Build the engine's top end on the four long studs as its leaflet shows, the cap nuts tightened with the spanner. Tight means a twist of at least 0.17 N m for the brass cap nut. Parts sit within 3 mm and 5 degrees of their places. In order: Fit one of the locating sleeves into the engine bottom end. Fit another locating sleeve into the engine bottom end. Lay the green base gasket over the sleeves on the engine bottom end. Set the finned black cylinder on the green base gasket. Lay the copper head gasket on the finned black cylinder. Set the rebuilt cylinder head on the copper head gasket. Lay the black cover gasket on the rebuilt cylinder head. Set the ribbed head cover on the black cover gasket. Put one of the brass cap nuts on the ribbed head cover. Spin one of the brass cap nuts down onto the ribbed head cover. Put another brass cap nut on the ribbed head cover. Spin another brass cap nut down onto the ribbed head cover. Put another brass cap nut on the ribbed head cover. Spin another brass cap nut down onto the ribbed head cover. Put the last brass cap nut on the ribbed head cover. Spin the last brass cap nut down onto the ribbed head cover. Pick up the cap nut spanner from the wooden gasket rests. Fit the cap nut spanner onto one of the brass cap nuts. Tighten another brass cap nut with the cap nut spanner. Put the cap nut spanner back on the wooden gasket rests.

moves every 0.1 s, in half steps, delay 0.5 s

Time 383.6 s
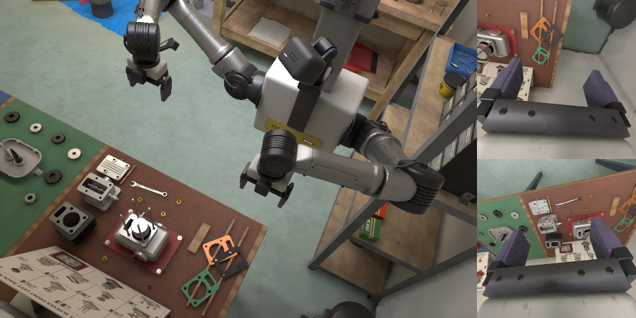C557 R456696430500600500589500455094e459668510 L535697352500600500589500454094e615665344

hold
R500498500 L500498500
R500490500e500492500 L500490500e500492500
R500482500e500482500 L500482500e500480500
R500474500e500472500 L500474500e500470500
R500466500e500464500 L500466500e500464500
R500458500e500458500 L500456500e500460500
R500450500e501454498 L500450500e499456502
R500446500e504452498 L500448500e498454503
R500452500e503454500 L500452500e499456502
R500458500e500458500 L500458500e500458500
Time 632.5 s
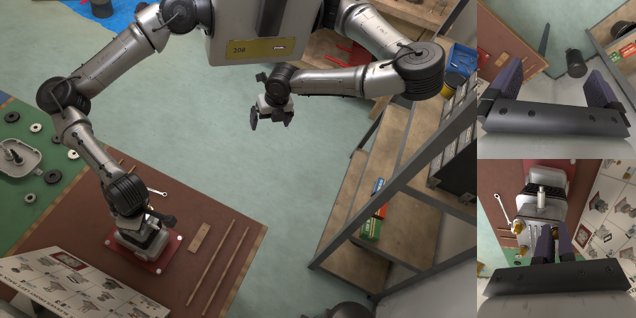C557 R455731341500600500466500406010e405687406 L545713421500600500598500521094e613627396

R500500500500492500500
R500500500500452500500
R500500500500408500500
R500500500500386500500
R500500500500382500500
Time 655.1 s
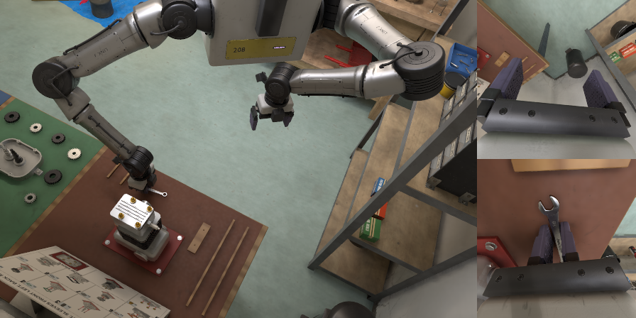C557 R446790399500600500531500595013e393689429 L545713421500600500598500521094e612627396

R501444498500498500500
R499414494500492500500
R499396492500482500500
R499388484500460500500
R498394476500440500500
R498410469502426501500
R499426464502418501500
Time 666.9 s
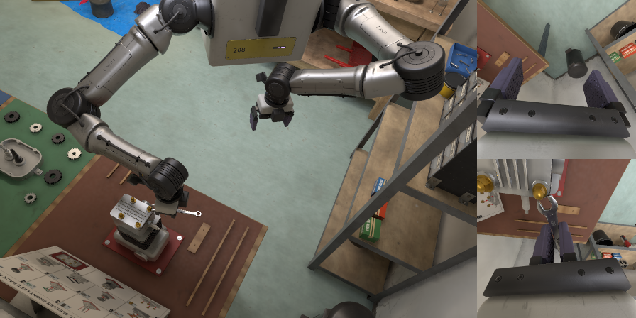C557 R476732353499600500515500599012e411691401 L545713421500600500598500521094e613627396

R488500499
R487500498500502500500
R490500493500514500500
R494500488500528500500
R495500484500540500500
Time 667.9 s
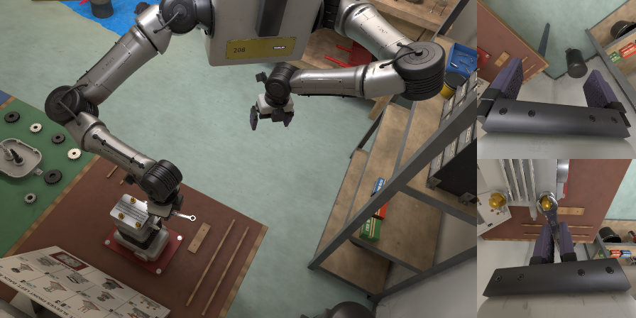C557 R472732350499600501532500595012e410690402 L545713421500600500598500521094e613627396

R485500486500548500500
R484500488498548499500
R487500490500540500500
R489500494500530500500
R492500497500516500500
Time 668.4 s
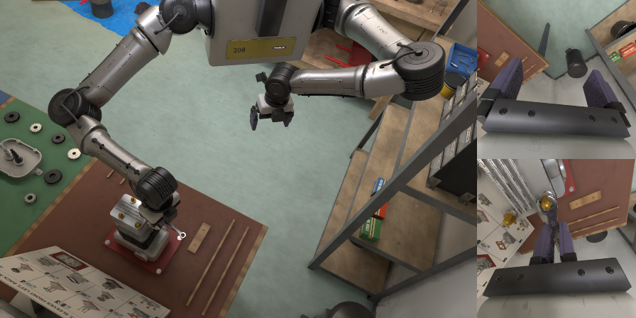C557 R470732346499600501570500571012e411692402 L545713420500600500598500521094e613627396

hold
hold
R504500501499492502500
R511500498499484502500
R516496492500486500500
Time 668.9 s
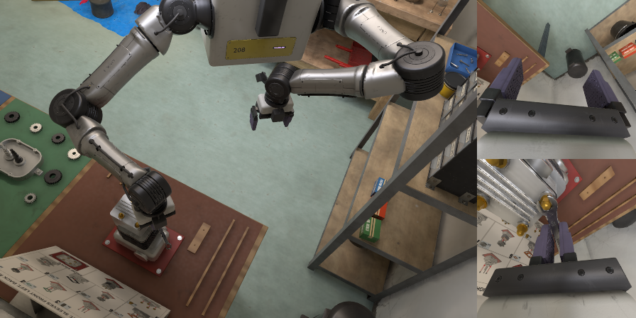C557 R467732343500600501589500546012e411693403 L545713421500600500598500521094e613627396

R518488486
R505468486500502500500
R484454488500508500500e492476491
R446458479500522500500e475468504
R412476467500534500500
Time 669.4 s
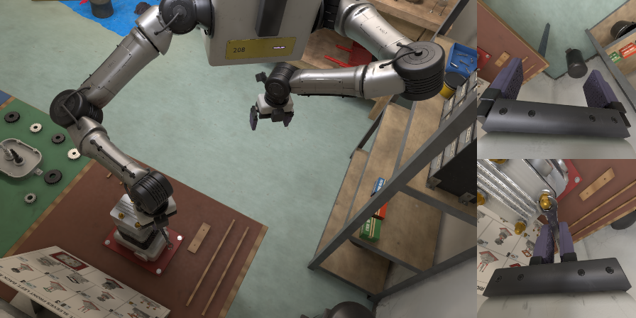C557 R469732343499600500585500552012e413693401 L545713421500600500598500521094e612627396

R403506466500536500500
R417532471500530500500
R452544484500518500500
R482542494
R498526499
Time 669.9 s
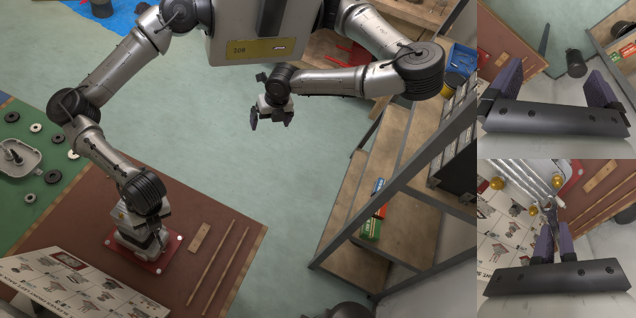C557 R460723337500600501592500539012e410688401 L545713421500600500598500521094e613627396

hold
R500500500
hold
hold
hold
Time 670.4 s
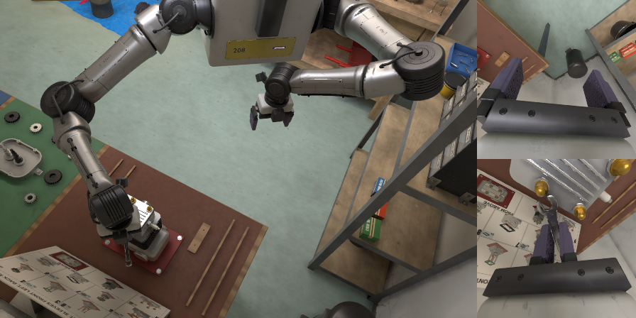C557 R448732333500600501597500525012e407688404 L545713421500600500598500521094e613627396

R505500504500492500500
R508500506500484500500
R510500507500482500500
R509498504500482500500
R508498503
R503500502
R498500503
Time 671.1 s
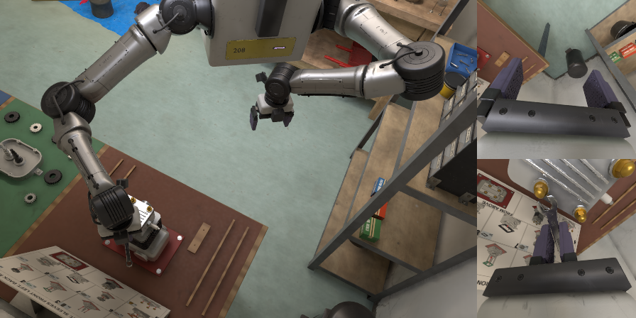C557 R449732334500600501596500529012e407689404 L545713421500600500598500521094e613627396

R493500502
R493500502
R494500505500500500500
R493500510
R492500511500502500500
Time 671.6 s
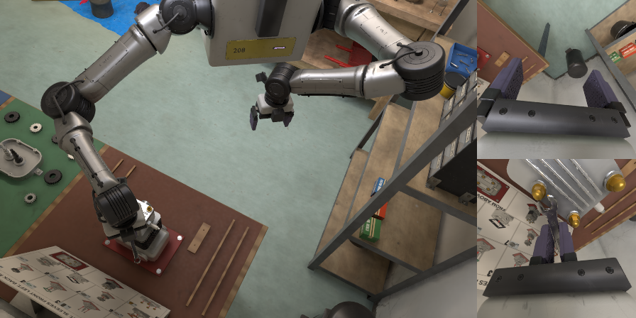C557 R450732335500600501592500539012e407688404 L545713421500600500598500521094e613627396

R488500506500514500500
R486500499500530500500
R484500495500542500500
R482500497500548500500
R481500498500550500500
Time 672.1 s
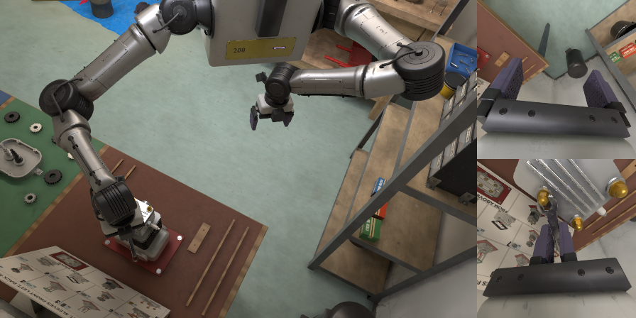C557 R449732337500600501592500538012e405688406 L545713421500600500598500521094e613627396

R480500500502550501500
R480500503502550501500
R481500506500550500500
R481500506500550500500
R481500508500548500500
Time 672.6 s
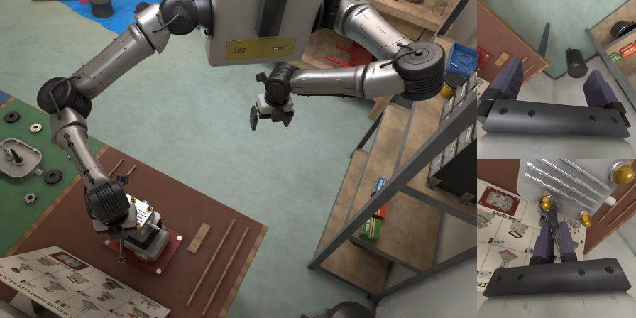C557 R444732336500600500600500507012e404688407 L545713420500600500598500521094e613627396

R486500509500540500500
R490500507502532501500
R494500505502518501500
hold
hold
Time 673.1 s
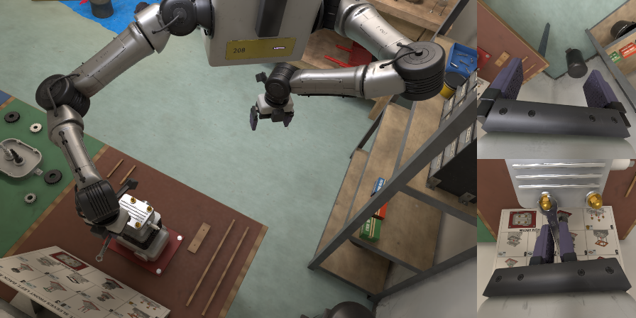C557 R439732337501600500592500461012e402688410 L545713420500600500598500521094e613627396

hold
R502500497500492500500
R503500492500484500500
R500498483
R497490478500494500500
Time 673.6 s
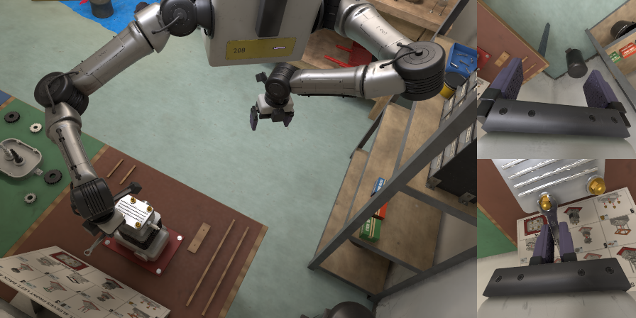C557 R437732337500600500583500445012e402688411 L545713420500600500598500521094e613627396

R497474488500496500500
R500458507500490500500
R505458544500466500500
R510470577500442500500e452454544
R512488601500424500500e443442560
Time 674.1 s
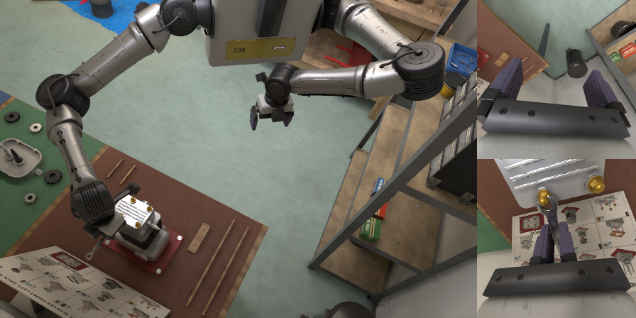C557 R437731334500600500587500451012e403688409 L545713421500600500598500521094e613627396

R514498612500416500500
R516502616503412500500
R516502616503412500500
R516504616501412498500
R516508616500412500500
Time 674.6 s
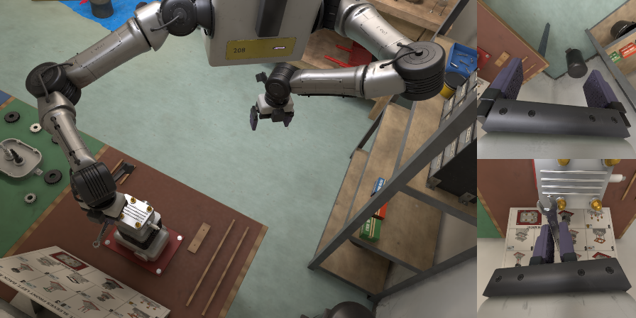C557 R439723348500600500599500487012e395679417 L545713421499600500598500521094e613627396

R515526614500416500500
R514548605501422498500
R511574586503436500500
R509594562501452498500
R507610538501472498500
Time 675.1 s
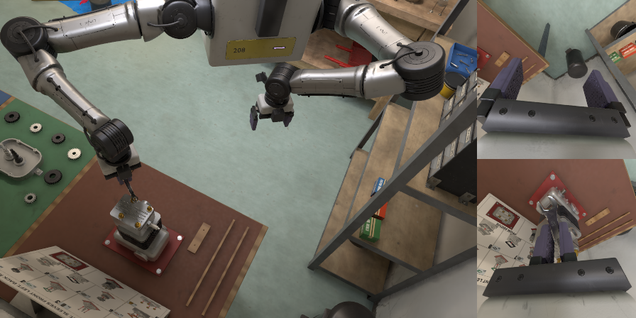C557 R443724378499600499578501562012e385656431 L545713421499600500598501521094e613627396

R503616520500486500500
R501618508499494502500
R500618503
R500618500500500500500
R500616500
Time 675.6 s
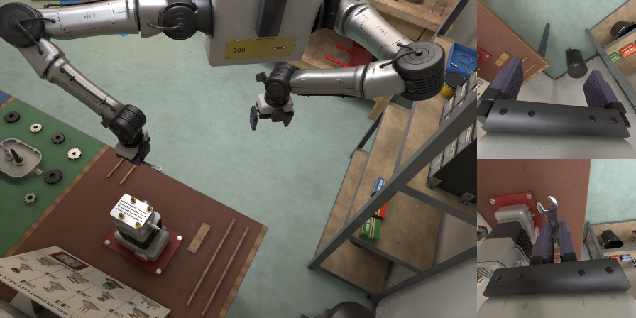C557 R446745398500600500537500593012e384658433 L545713421500600500598500521094e613627396

R500600500
R500580500
R498554499
R497534500
R498516499
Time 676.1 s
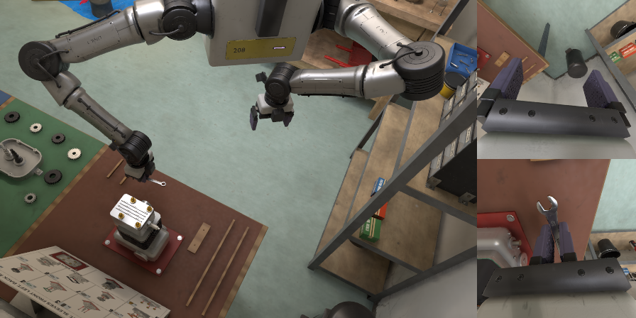C557 R446776399500600500534500594012e389683434 L545713421500600500598500521094e613627396

hold
hold
R500500500500500500512
hold
hold
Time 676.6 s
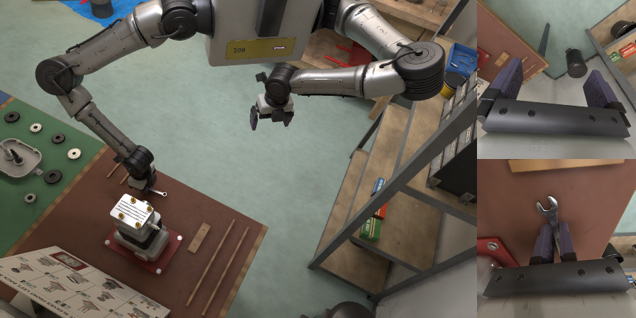C557 R446790399500600500534500594012e393693435 L545713421500600500598500521094e613627396

hold
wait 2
R500488500
R500464500
R500440500500500500536
R500422500
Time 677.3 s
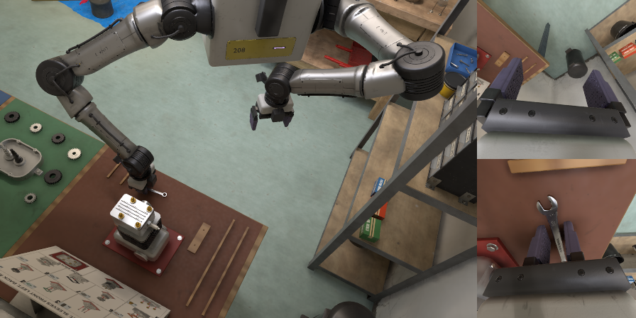C557 R446790399500600500534500594024e393693435 L545713421500600500598500521094e613627396

R500414500
R501412498
R500422500
R500440500
R500462500
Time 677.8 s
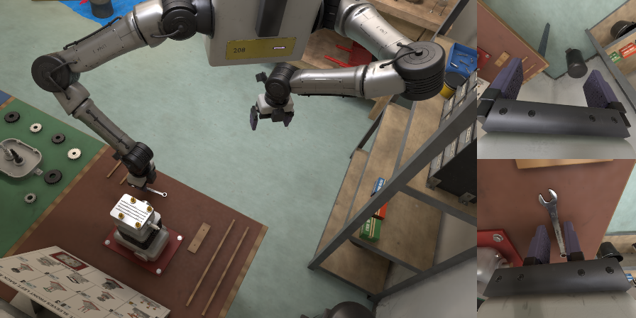C557 R446781399500600500534500594024e390685435 L545713421500600500598500521094e613627396

hold
hold
R500500500
hold
hold
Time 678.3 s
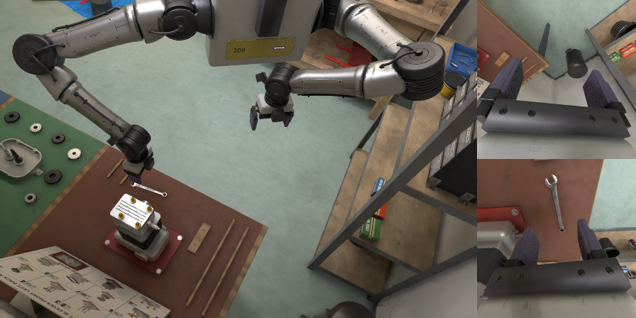C557 R446761399500600500534500594060e386671433 L545713421499600500598500521094e613627396

hold
hold
hold
hold
hold
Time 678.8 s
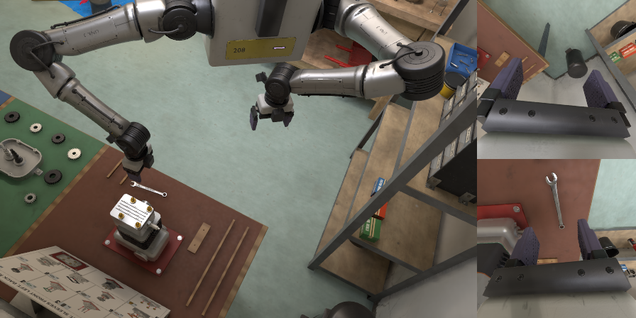C557 R446760399500600500534500594060e386671433 L545713421500600500598500521094e613627396

hold
hold
hold
hold
hold
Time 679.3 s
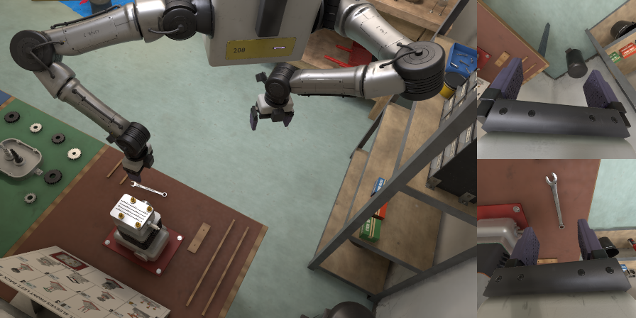C557 R446760399500600500534500594060e386671433 L545713421500600500598500521094e613627396

hold
hold
hold
hold
hold
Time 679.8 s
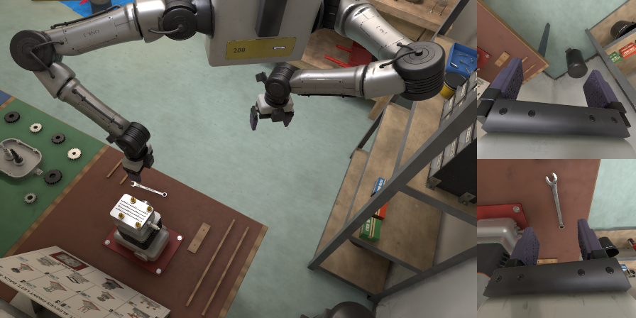C557 R446760399500600500534500594060e386671433 L545713421500600500598500521094e613627396

done
